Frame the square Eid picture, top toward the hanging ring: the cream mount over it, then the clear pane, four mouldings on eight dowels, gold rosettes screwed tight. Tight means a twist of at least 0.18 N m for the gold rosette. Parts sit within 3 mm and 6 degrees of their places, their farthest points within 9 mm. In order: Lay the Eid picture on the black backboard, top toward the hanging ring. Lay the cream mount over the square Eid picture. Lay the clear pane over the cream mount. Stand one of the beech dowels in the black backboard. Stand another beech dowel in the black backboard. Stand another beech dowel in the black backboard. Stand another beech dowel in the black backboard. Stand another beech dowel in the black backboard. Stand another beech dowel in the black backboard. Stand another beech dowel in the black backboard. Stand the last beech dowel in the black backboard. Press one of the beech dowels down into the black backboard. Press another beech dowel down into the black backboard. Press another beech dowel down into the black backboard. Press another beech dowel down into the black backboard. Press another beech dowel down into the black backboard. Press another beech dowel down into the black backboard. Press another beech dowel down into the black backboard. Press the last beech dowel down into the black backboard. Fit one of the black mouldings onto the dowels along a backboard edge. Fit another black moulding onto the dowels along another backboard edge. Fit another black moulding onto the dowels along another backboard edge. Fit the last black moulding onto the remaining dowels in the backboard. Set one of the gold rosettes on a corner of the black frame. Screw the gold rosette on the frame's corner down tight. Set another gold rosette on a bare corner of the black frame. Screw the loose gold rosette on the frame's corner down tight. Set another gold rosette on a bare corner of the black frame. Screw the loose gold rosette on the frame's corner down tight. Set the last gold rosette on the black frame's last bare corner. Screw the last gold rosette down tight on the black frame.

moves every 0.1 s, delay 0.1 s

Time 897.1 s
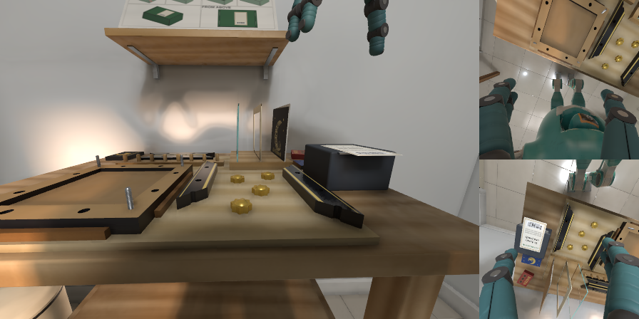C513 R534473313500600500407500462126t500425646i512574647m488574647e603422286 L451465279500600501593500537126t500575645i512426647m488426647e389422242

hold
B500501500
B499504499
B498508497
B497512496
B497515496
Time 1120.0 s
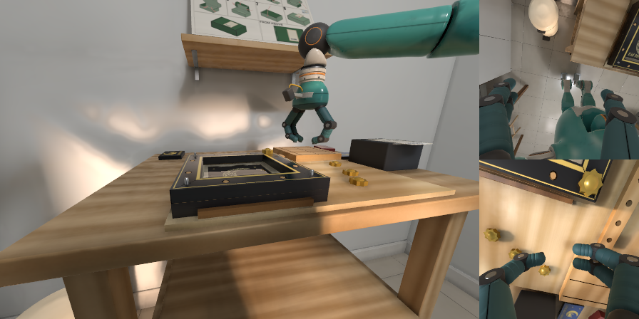C513 R544516356500600500440500580037t500472629i512526630m488526631e604466312 L429465270500600501593500537126t500575645i512426647m488426647e376429224

R529500502500451500500e516490484
R529500502500453500500e514491485
R528501503500455500500e512491486
R523508502500463500500e509493489
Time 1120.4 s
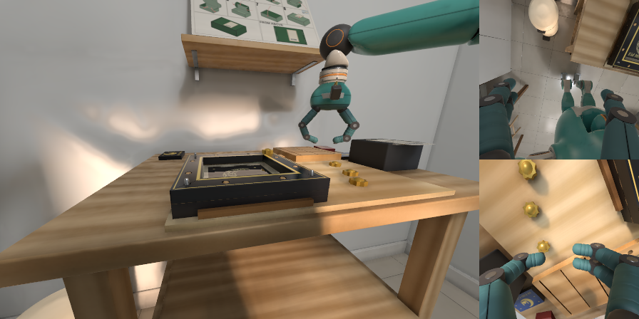C513 R557516357500600500402500521037t500472629i512526630m488526631e611462305 L429466270500600501593500537126t500575645i512426647m488426647e376429224

R516515501500473500500e506495492
R509518501500485500500e503499496
R503517500e501505500
R500510500e500504501
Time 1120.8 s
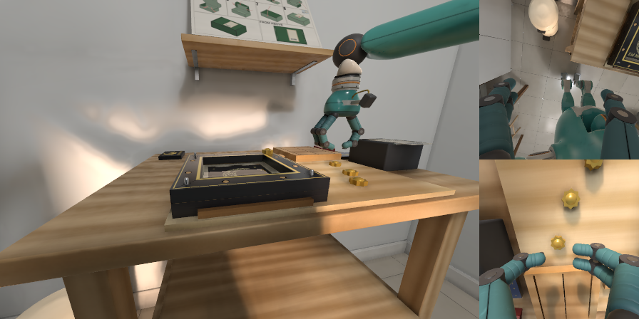C513 R565521358500600500402500479037t500472629i512526630m488526631e614459302 L429465270500600501593500537126t500575645i512426647m488426647e376429224

hold
hold
R500500499
hold
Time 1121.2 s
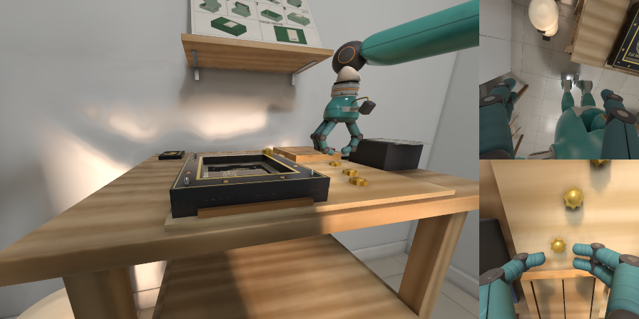C513 R565524358500600500402500479037t500472629i512526630m488526631e614460302 L429465270499600501593500537126t500575645i512426647m488426647e376429224

hold
hold
R500509500500500499500
R500517500
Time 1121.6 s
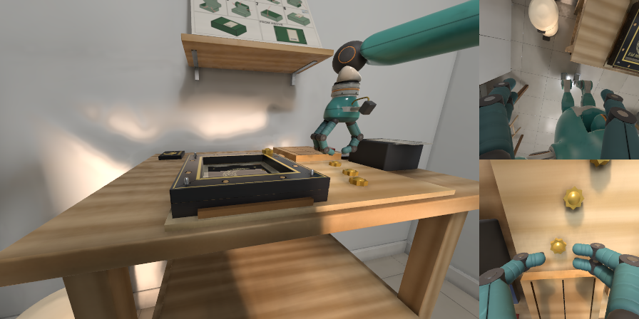C513 R565524358500600500402500479037t500472629i512526630m488526631e614460302 L429465270499600501593500537126t500575645i512426647m488426647e376429224

R500519500
R501516501
R501510500
hold
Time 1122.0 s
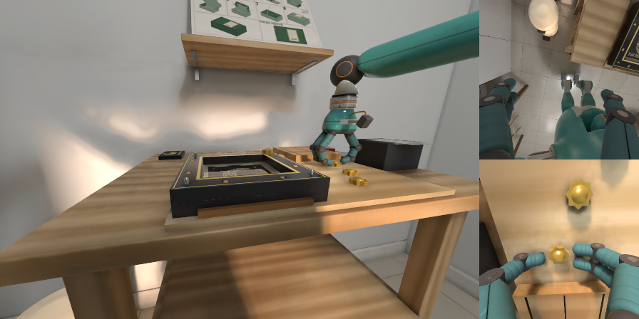C513 R565532357501600500402501479037t500472629i512526630m488526631e614463302 L429465270499600501593500537126t500575645i512426647m488426647e376429224

hold
Rt500503500i500498500m500498500
Rt500505500i500495500m500495500
Rt500505500
Ri500495500m500495500
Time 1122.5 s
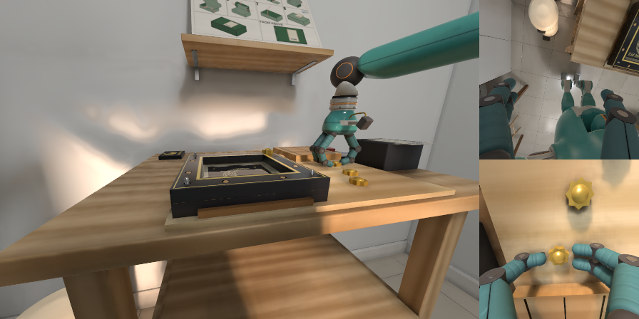C513 R565532357501600500402501479033t500475629i512524630m488525630e614463302 L429465270499600501593500537126t500575645i512426647m488426647e376429224

Rt500502500i500495500m500495500
Rt500502500i500495500m500495500
Rt500503500i500495500m500495500
Rt500503500i500495500m500495500
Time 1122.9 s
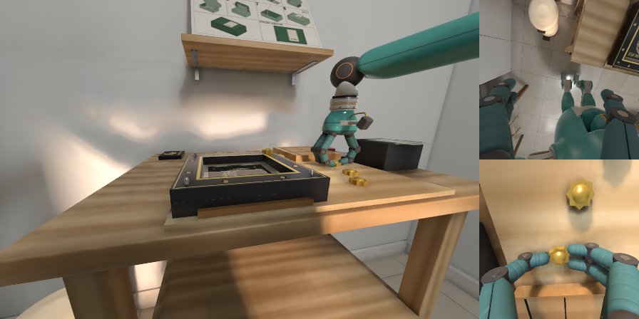C513 R565532357501600500402501479023t500478629i512518630m488519630e614463302 L429465270499600501593500537126t500575645i512426647m488426647e376429224

Rt500499500i500500501m500495500
Rt500502499i500499499m500499499
Rt500505497i500497498m500498498
Rt500508496i500495497m500496497
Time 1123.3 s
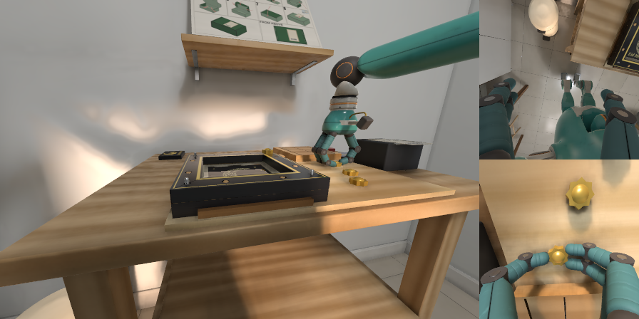C513 R565532357501600500402501479021t500478630i512516631m488516631e614463302 L429465270499600501593500537126t500575645i512426647m488426647e376429224

R500500500
R500494500t500508497i500493497m500494497
R500486500
R499474500
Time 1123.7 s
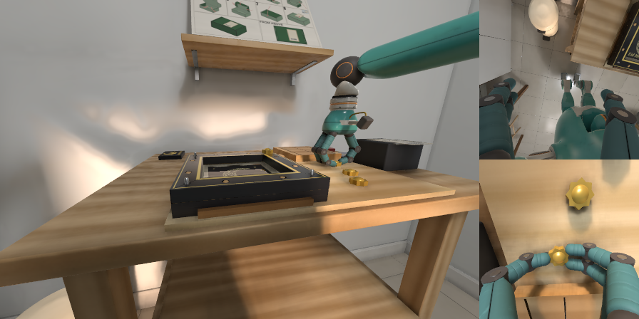C513 R565531357501600500402501479019t500480628i512516630m488516630e614463302 L429465270499600501593500537126t500575645i512426647m488426647e376429224

R498465500500499500500m500493497
R483468498500487500500
R463478495499472500500
R447489493499462500500e475517528
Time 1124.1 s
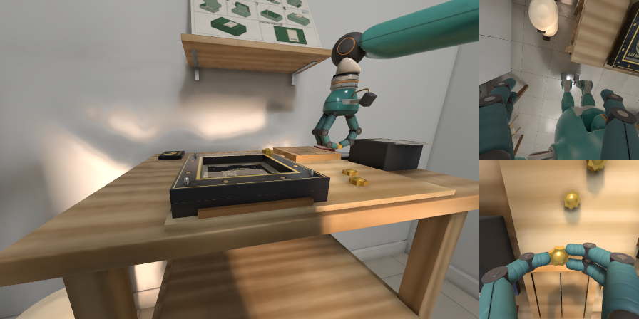C513 R562518357501600500404501471019t500480629i512517631m488516630e613460303 L429465270499600501593500537126t500575645i512426647m488426647e376429224

R440497492500456500500e469519530
R437500490500453500500e462517531
R437501490500453500500
R437499491500454501500
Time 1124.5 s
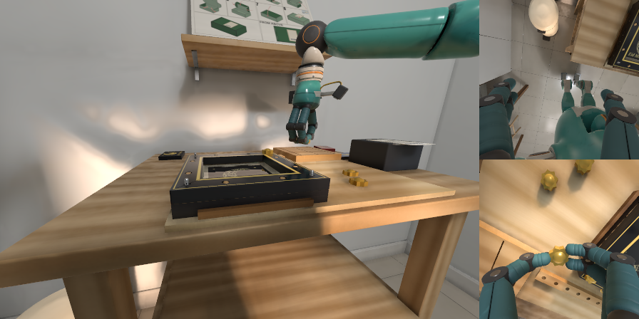C513 R537516354501600499440500420019t500480629i512517631m488516631e599468316 L429466270499600500593500537126t500575645i512426647m488426647e376429224

R438501491500454501500
R437500491500453501500e448500521
R437500491500453500500e447495517
R438499491501453500500e444498513
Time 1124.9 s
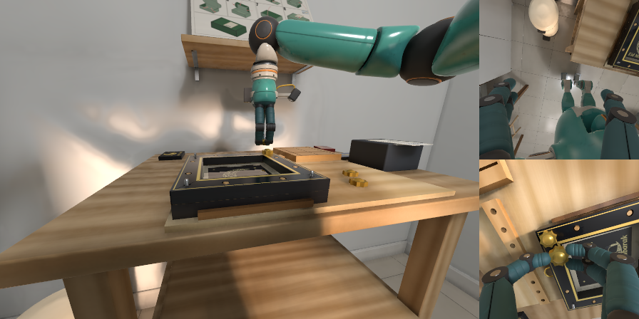C513 R509516350501600499507499400019t500480629i512517631m488516631e578473326 L429466270499600501593500537126t500575645i512426647m488426647e376429224

R438500491501454501500e445502508
R444500491500458501500e449501504
R452500492500463501500e454498501
R464500495500472501500t500507498i500492496
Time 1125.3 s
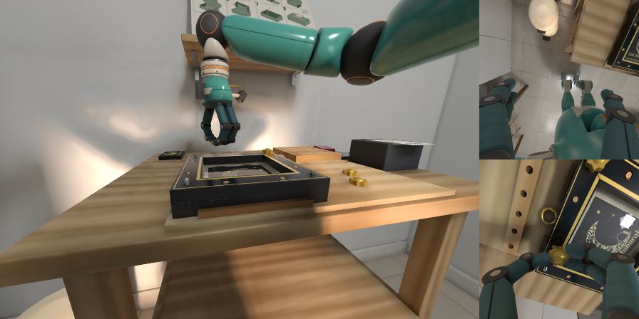C513 R483516346501600500568500427019t500480629i512516631m488516631e554472330 L429465270499600501593500537126t500575645i512426647m488426647e376429224

R476500497500482501500
R488500498500491501500
hold
hold
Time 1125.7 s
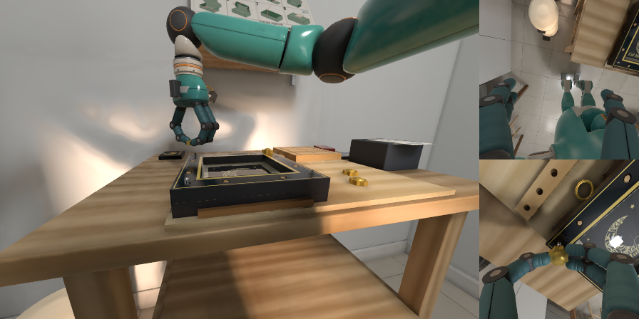C513 R471516344500600500587500451019t500480629i512516631m488516631e543471330 L429465270499600501593500537126t500575645i512426647m488426647e376429224

R501500500501500500500
hold
R500500500500500500500
hold
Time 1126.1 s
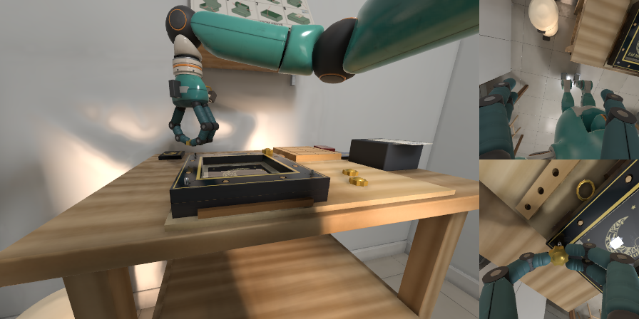C513 R471516344500600501587500451019t500480629i512516631m488516631e543471330 L429465270499600501593500537126t500575645i512426647m488426647e376429224

hold
R501505501
R502510502
R503512502
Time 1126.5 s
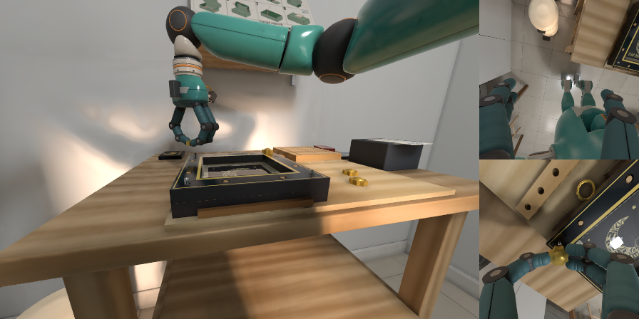C513 R471516344500600501587500451019t500480629i512516631m488516631e543472330 L429465270499600501593500537126t500575645i512426647m488426647e376429224

R502511502
R501509501
R501508500
hold
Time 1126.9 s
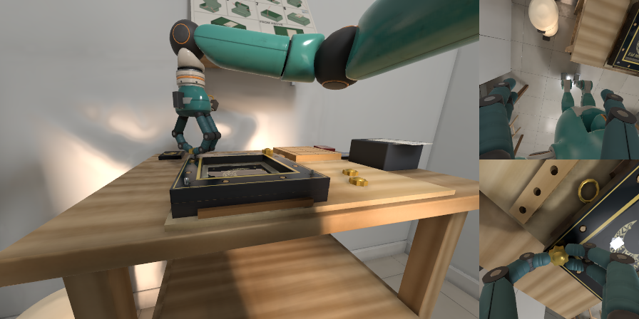C513 R472521345500600501587500451019t500480629i512516631m488516631e544474330 L429465270499600501593500537126t500575645i512426647m488426647e376429224

hold
hold
R500502500500524500500t500508496i500492496m500492496
R500502500500548500500i500491496
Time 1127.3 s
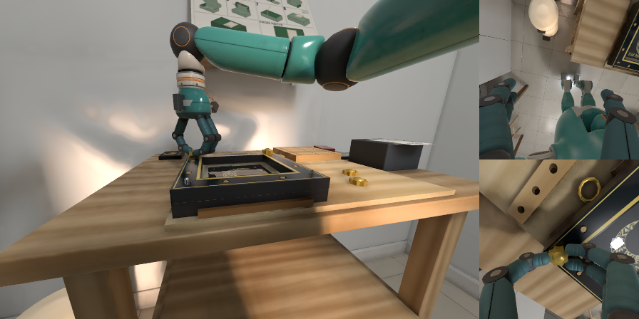C513 R472522345500600501585500448019t500480630i512516630m488516630e544475330 L429465270499600501593500537126t500575645i512426647m488426647e376429224

R500502500500557500500
R499501500500557500500i500492496
R499501501500558500500e497500500
R500501500500558500500
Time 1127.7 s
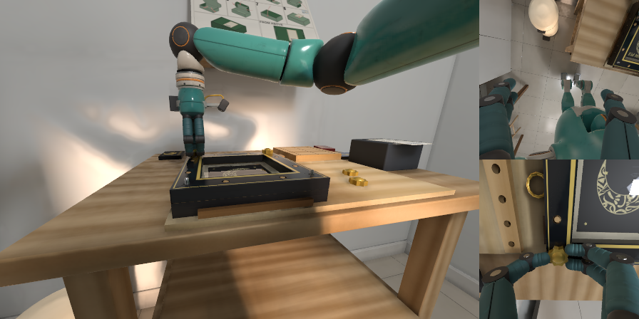C513 R472522345500600501518501402019t500480630i512516630m488516630e544477330 L429465270499600501593500537126t500575645i512426647m488426647e376429224

R500501500500558500500
R500501501500557500500
R499501501500557500500e501494500
R499501501500558499500
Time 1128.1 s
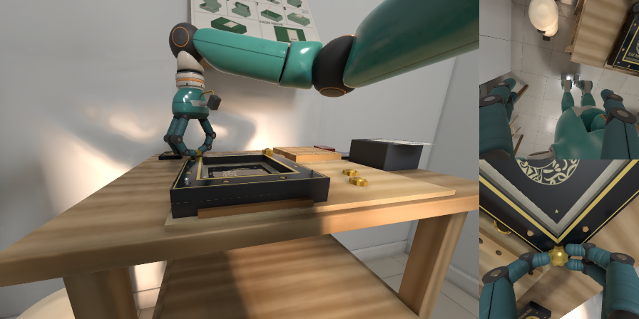C513 R472522345500600500437500422019t500480630i512516630m488516630e543478330 L429465270499600501593500537126t500575645i512426647m488426647e376429224

R500501501500557499500e500497500
R500501500500557500500
R500501500500557500500
R500501501500557500500
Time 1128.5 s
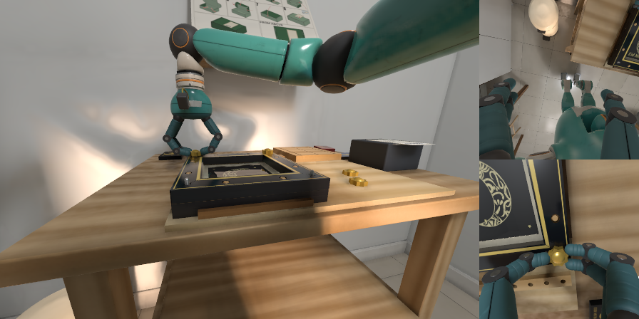C513 R472522345500600500400500497019t500480630i512516630m488516630e543476330 L429466270499600501593500537126t500575645i512426647m488426647e376429224

R500501500500558500500e500502500
R500501500500558499500
R500501500500557499500
R500501500500557500500e501496501
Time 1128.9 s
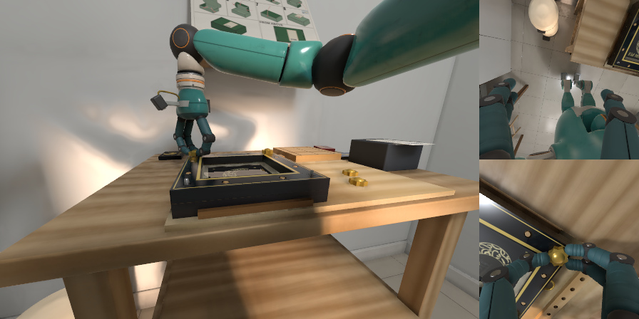C513 R472522345501600500433500574019t500479630i512516630m488516630e543477330 L429466270499600501593500537126t500575645i512426647m488426647e376429224

R500500500500557500500e503492501
R500500500500557500500
R500500500500557500500
R500500500500557500500e500501500
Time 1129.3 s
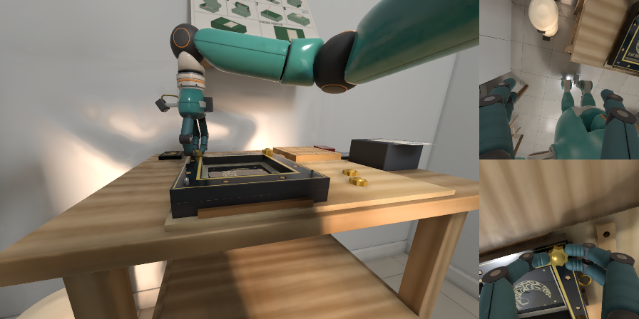C513 R472522345500600500512500599019t500479630i512516630m488516630e544476330 L429465270499600501593500537126t500575645i512426647m488426647e376429224

R500501500500557500500
R500500500500558500500
R500500500499558500500
R500500500499553500500
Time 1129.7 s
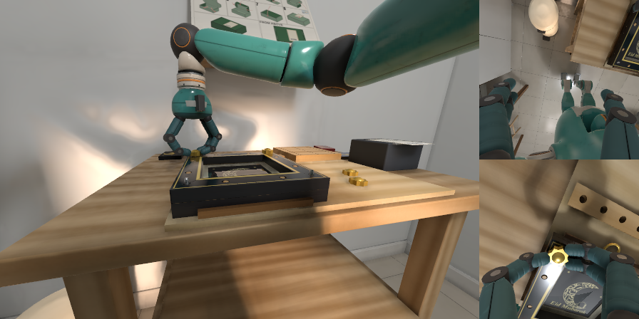C513 R472522345500600501583500555019t500480630i512516630m488516630e544477330 L429465270499600501593500537126t500575645i512426647m488426647e376429224

R500500500500533500500
R500500500500512500500
hold
R500500501500500500500
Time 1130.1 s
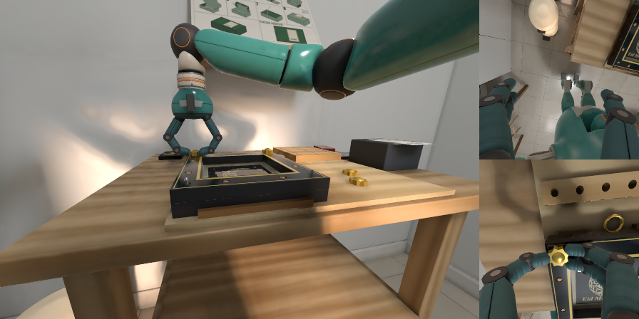C513 R472522345500600500598500518019t500480630i512516630m488516630e544479329 L429465270499600501593500537126t500575645i512426647m488426647e376429224

Rt500507497i500494498m500494498
R500500500500498500500t500502499i500498499m500498499e502497500
R500500500500492500500t500499500i500501500m500501500e501494501
R500499500500472500500t500498500i500502500m500502500
R500499501500453500500t500497500i500504500m500504500
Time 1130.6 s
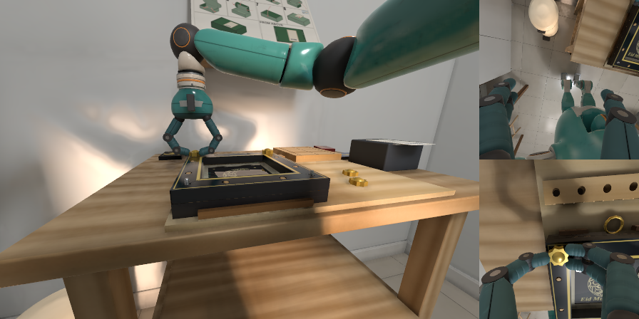C513 R472522345500600500597500523020t500479630i512516630m488516630e544478330 L429465270499600501593500537126t500575645i512426647m488426647e376429224

R500499501500444500500t500496500i500504500m500504500
R500500500499442500500
R500500500499442501500t500499500i500503500m500503500
R500500500500442501500t500501500e500495501
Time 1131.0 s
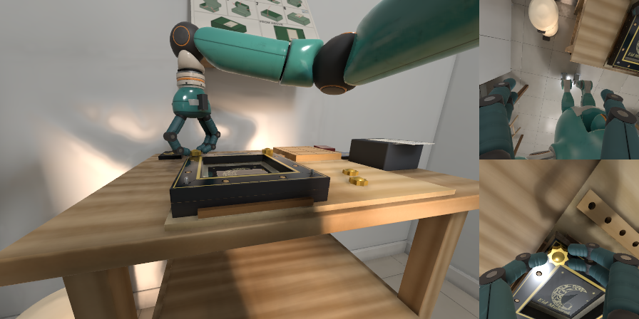C513 R472521345500600500553500585028t500475630i512520630m488520630e544477330 L429465270499600501593500537126t500575645i512426647m488426647e376429224

R500500500500442500500
R499500501500442500500
R499500501500442501500t500501500
R499500500500442501500e501495500
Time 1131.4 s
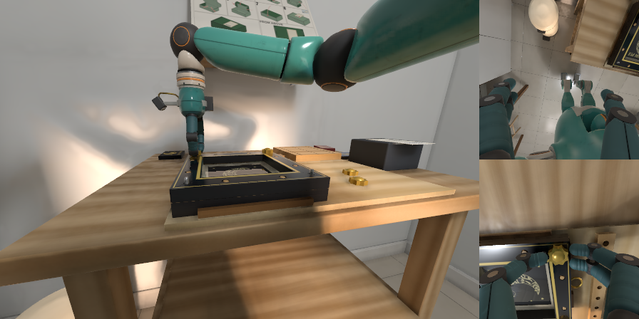C513 R472521345500600500469500595029t500476630i512522631m488522630e544475330 L429465270499600501593500537126t500575645i512426647m488426647e376429224

R500500500500442500500
R500500500500442500500
R500501500500442500500
R500500500500442500500
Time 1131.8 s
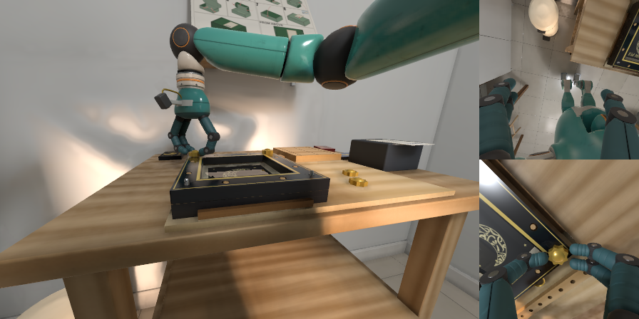C513 R472522345500600500407500538029t500476630i512522631m488522630e544474330 L429466270499600501593500537126t500575645i512426647m488426647e376429224

R499500499500442500500e500495500
R499500499500442500500
R500499500500442500500
R500500500500442500500
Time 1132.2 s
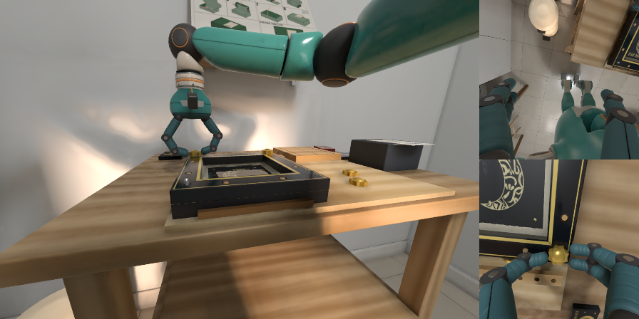C513 R472522345501600500412501453029t500476630i512522631m488522630e544473330 L429466270499600501593500537126t500575645i512426647m488426647e376429224

R500500499500442500500
R500500499500442500500e502497500
R500500500500442501500
R500500500500442500500
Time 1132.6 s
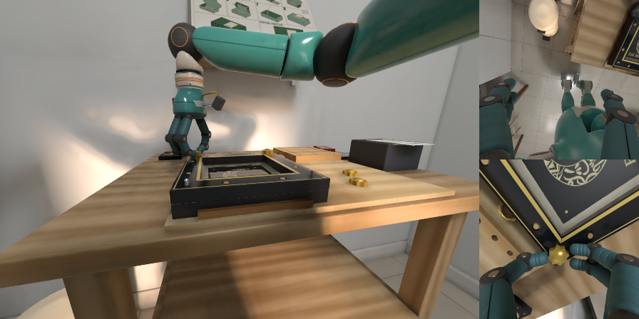C513 R472522345501600501479501402029t500476630i512522631m488522630e544473330 L429466270499600501593500537126t500575645i512426647m488426647e376429224

R501500499500442500500
R501500499500442500500e500496501
R501500500500442500500
R501500500500446500500
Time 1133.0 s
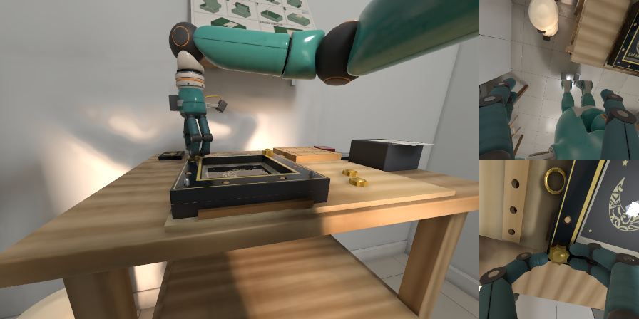C513 R472522345500600501561500421029t500476630i512522631m488522630e544472330 L429466270500600501593500537126t500575645i512426647m488426647e376429224

R500499500500466500500
hold
hold
hold
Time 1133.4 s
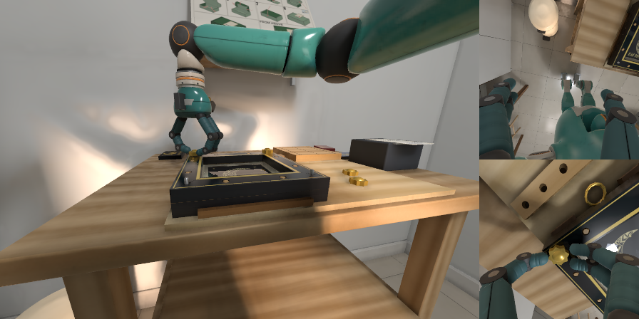C513 R472521345500600501593500462029t500476630i512522631m488522630e545471330 L429465270500600501593500537126t500575645i512426647m488426647e376429224

R500501500500502500500t500505500i500495500m500495500
R500501500500505500500
R500500500500506500500i500495500m500495500
R500500500500506500500t500498500i500495500m500495500
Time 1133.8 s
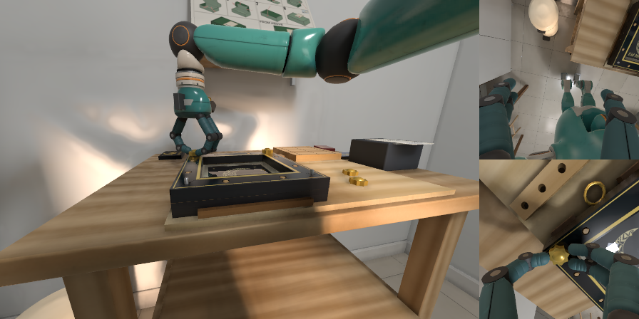C513 R472521345500600501591500459023t500479630i512519631m488519631e545472330 L429465270499600501593500537126t500575645i512426647m488426647e376429224

R501500500500506500500i500499500m500495500
R501500500500509500500t500500499m500499500
R500500500500527500500t500505498i500498499m500499499
R499500500500546500500t500508497i500495498m500497498e499499500
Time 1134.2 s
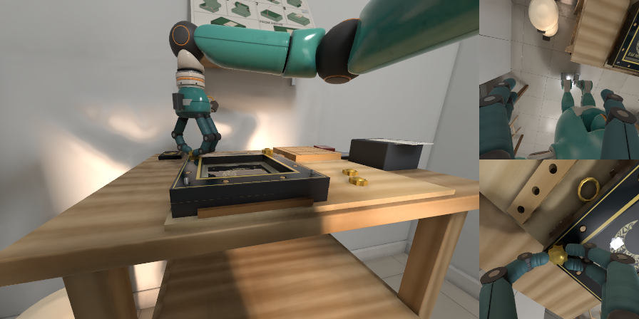C513 R472521345500600501586500449022t500477630i512517631m488515631e545472330 L429465270499600501593500537126t500575645i512426647m488426647e376429224

R499501500500555500500t500506497i500496498m500497498
R499500500500557500500t500506497i500495497
R499500500500557500500t500506497i500494497m500496498
R499500501500557500500t500507497i500493497m500495498e499498500
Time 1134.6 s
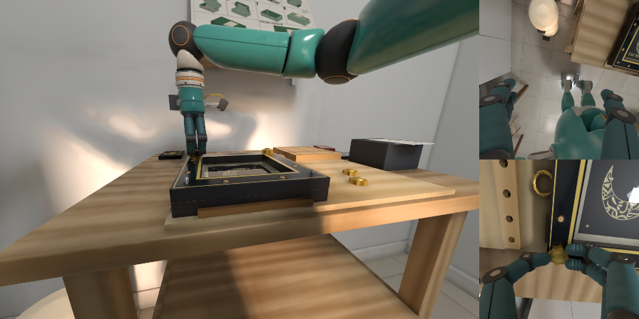C513 R472521345501600501527500404019t500480629i512517631m488515630e544472330 L429465270499600501593500537126t500575645i512426647m488426647e376429224

R499500501500557500500t500508496i500492496m500494497
R500500501500557500500
R500500501500557500500
R500500501500557500500
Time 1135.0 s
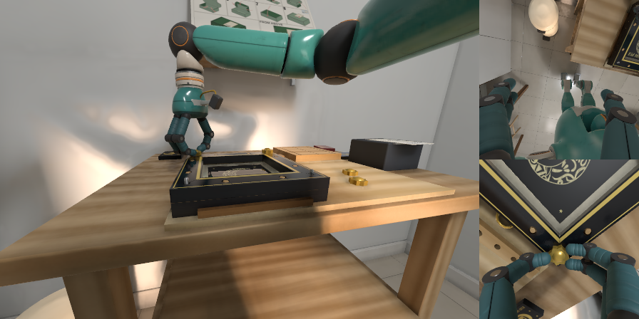C513 R472521345501600500445500416019t500480629i512517631m488515630e544472330 L429465270499600501593500537126t500575645i512426647m488426647e376429224

R500500501500557500500
R500500501500558500500e499500500
R500500501500558499500
R500500501500557499500
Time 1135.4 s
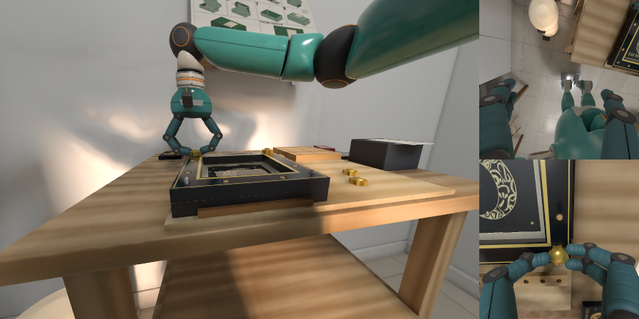C513 R472522345500600500401500487019t500480629i512517631m488515630e544474330 L429465270499600501593500537126t500575645i512426647m488426647e376429224

R500500501500557500500
R500500501500557500500e501501500
R500500500500557500500
R500500500500557500500
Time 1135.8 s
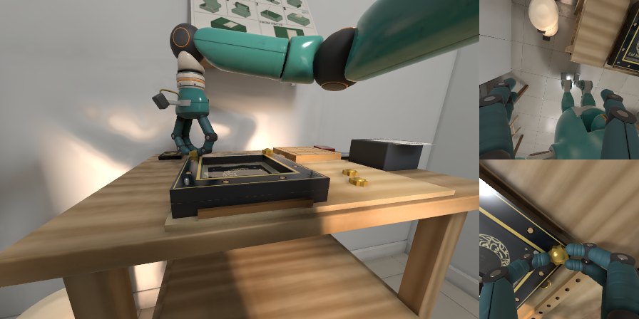C513 R472522345500600500425501567019t500480629i512517631m488515630e544475330 L429465270499600501593500537126t500575645i512426647m488426647e376429224

R500500500500557500500
R500500500500557499500e500500500
R500500500500557499500
R500500500500557500500
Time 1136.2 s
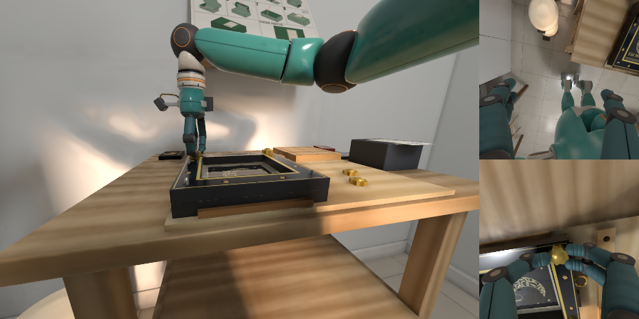C513 R472522345500600500501500600019t500480629i512517631m488515630e544475330 L429465270499600501593500537126t500575645i512426647m488426647e376429224

R500500500500557500500
R500500500500557500500
R500500500500557500500e500501500
R500500500500554499500
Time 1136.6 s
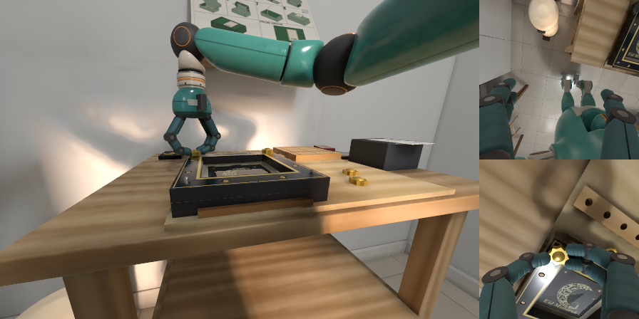C513 R472521345500600500576500565019t500480629i512517631m488515630e544477330 L429465270499600501593500537126t500575645i512426647m488426647e376429224

R500500500500534499500
R500500500500512500500t500506498i500493497m500495497
Rt500504499i500494497m500496498
hold
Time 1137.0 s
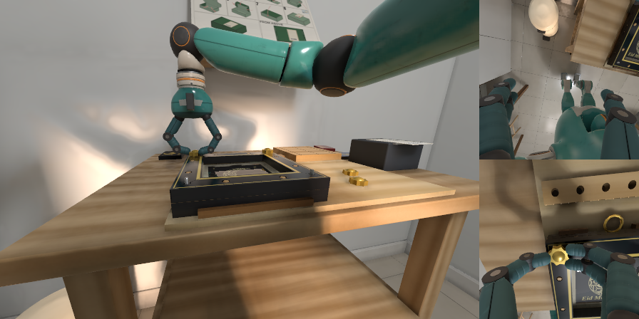C513 R472522345500600500598500518019t500480629i512517631m488515630e544478330 L429465270499600501593500537126t500575645i512426647m488426647e376429224

Rt500503499i500496498m500497498
R500500500500497500500t500501499i500498499m500499499
R500500500500492500500t500499500i500501500m500501500
R500500501500473500500t500498500i500502500m500503500
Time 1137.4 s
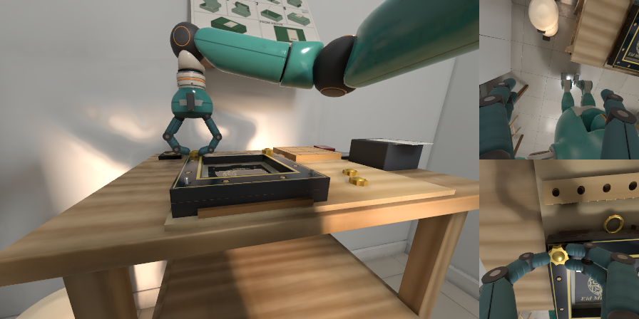C513 R472522345500600500598500522020t500479630i512517631m488515630e544478330 L429465270499600501593500537126t500575645i512426647m488426647e376429224

R500500501500453500500t500497500i500504500m500504500
R500500500500444500500t500496500i500505500m500504500
R500500500500442500500m500503500e502495500
R500500501500442500500t500499500m500504500
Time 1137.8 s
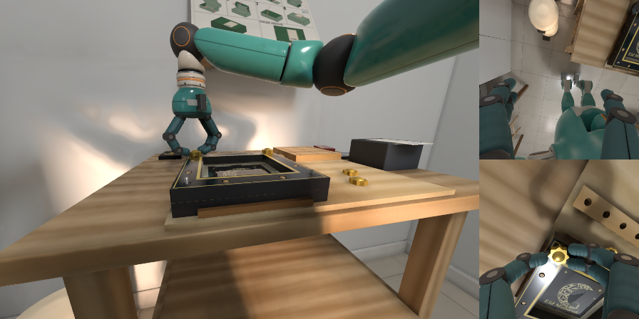C513 R472522345500600500562500579028t500475630i512521631m488519630e544477330 L429465270499600501593500537126t500575645i512426647m488426647e376429224

R500500501500442500500t500501500
R500501500499442500500m500502500
R499500500500442500500e502495500
R499499500500442501500
